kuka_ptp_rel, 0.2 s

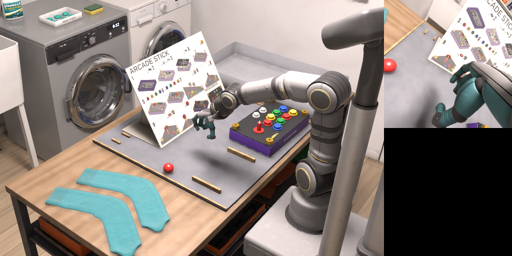R joints 28 -6 25 124 -5 24 19, 467 -10 115, 2 8 -100, 96 -27 0, 30, tips 13 10 91, 13 68 91, 5 37 62. Torso joints 500. Base. Camera -305 1063 1023, 50 -66 -55, -79 -61 1

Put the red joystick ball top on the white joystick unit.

PTP_REL {A1 -3.21, A2 6.60, A3 5.96, A4 -4.37, A5 -20.10, A6 2.75, A7 21.86}
